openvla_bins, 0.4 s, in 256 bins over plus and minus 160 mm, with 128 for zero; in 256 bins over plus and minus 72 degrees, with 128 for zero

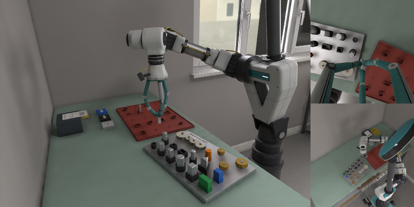R 14 42 844, 5 94 35, -28 -32 91, 8, tips 0 -8 199, 10 6 199, -10 6 200. Base. Camera 1301, -5 -94 -34

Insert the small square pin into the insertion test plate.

156 168 94 127 125 127 0 128 128 128 128 128 128 128 128 128 128 128 128
